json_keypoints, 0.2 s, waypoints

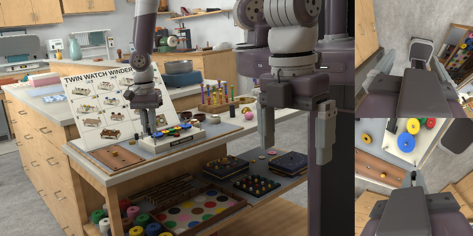R 335 -403 102, 0 0 -100, -60 80 0, 15. L 405 175 195, 0 0 -100, 0 -100 0, 94. Base. Camera 842 469 401, -56 -79 -26, -79 60 -10
{"right": {"points": [335.0, -403.0, 221.7, 345.7, -417.2, 101.8, 324.8, -389.5, 101.6]}, "left": {"points": [405.6, 175.1, 315.0, 405.3, 118.1, 195.0, 405.3, 232.1, 195.1]}, "base": [0.0, 0.0, 0.000]}

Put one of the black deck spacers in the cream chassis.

{"right": {"points": [320.7, -407.0, 226.2, 328.4, -414.0, 106.3, 313.6, -400.2, 106.2]}, "left": {"points": [405.5, 175.0, 315.0, 405.4, 118.0, 195.0, 405.4, 232.0, 195.0]}}
